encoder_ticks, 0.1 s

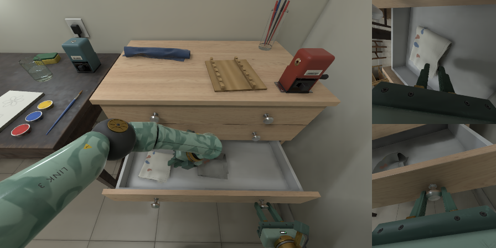R joints 16 64 -75 123 -37 -79 136, 368 -287 515, 85 -1 -53, -1 -100 1, 34. L joints 95 -10 -118 63 118 -123 124, 523 55 543, 2 64 -77, 1 -77 -64, 22. Torso joints 88. Base. Head 0 50. Camera 274 0 1108, 64 0 -77, 0 -100 0
2229,2780,1190,3443,1631,1145,3596,34,3126,1931,702,2763,3388,650,3456,22,88,0,0,2048,2049,2618

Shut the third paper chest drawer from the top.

2229,2780,1190,3443,1632,1145,3597,24,3171,1992,733,2887,3368,691,3480,22,88,0,0,2048,2049,2618
